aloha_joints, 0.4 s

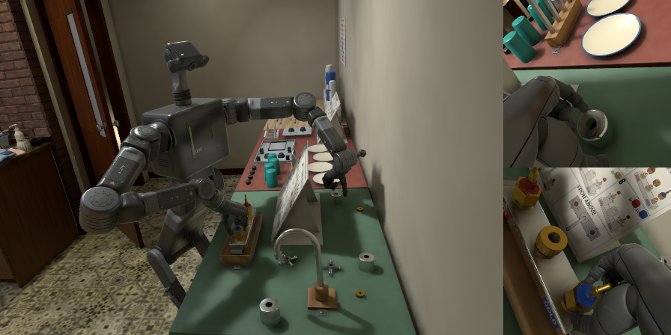R joints 62 63 -93 139 47 -47 23, 274 -120 109, 0 0 -100, 48 88 0, 22, tips 14 23 124, 15 73 126, 6 46 64, -10 42 56, -22 42 51. L joints 90 36 -126 72 -84 93 10, 441 383 64, 9 17 -98, 88 -47 0, 40, tips 15 -9 124, 15 -85 125, 6 -44 74, -10 -40 66, -21 -39 60. Torso joints 374. Base. Camera 979 -911 747, -57 74 -36, 81 57 -11
[1.568, 0.635, -2.205, 1.263, -1.468, 1.627, 0.176, 0.42, 0.015, -0.009, 0.124, 0.015, -0.085, 0.125, 0.006, -0.044, 0.074, -0.010, -0.040, 0.066, -0.021, -0.039, 0.060, 1.091, 1.106, -1.619, 2.422, 0.823, -0.814, 0.403, 0.23, 0.014, 0.023, 0.124, 0.015, 0.073, 0.126, 0.006, 0.046, 0.064, -0.010, 0.042, 0.056, -0.022, 0.042, 0.051, 0.374, 0.000, 0.000, 0.000]

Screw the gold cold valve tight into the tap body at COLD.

[1.567, 0.636, -2.205, 1.265, -1.469, 1.625, 0.177, 0.42, 0.015, -0.009, 0.124, 0.015, -0.085, 0.125, 0.006, -0.043, 0.073, -0.010, -0.040, 0.066, -0.021, -0.039, 0.060, 1.388, 1.025, -1.861, 2.233, 1.550, -0.705, -0.567, 0.31, 0.014, 0.016, 0.124, 0.015, 0.078, 0.126, 0.006, 0.044, 0.070, -0.010, 0.040, 0.062, -0.021, 0.039, 0.056, 0.374, 0.000, 0.000, 0.000]
